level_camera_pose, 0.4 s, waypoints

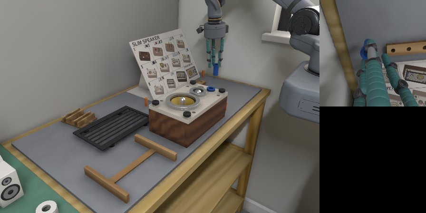R 275 409 1242, 9 100 3, -4 3 -100, 37. Base. Camera 524, 0 47 89, 100 0 0
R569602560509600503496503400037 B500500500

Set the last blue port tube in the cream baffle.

R556591528513599500520498402027
